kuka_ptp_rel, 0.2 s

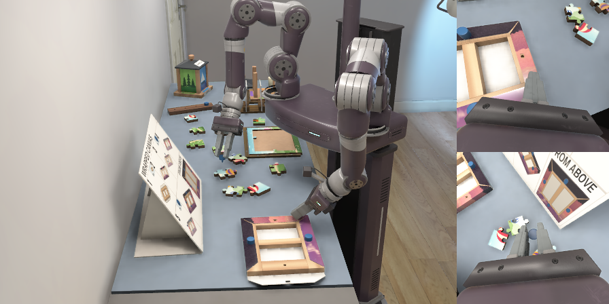R joints 31 -16 82 113 115 38 2, 309 -197 915, 52 33 -79, 53 -85 0, 20. L joints 32 36 58 110 112 49 -34, 284 143 837, 36 -60 -71, -86 -50 -1, 0. Torso joints 752. Base. Camera 1219 1126 1692, -52 -74 -43, -81 59 -3

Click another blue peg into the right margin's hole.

R: PTP_REL {A1 -14.14, A2 -0.86, A3 2.00, A4 -2.12, A5 7.31, A6 -0.71, A7 1.23}
R: GRIP(0.0)
L: GRIP(0.1)
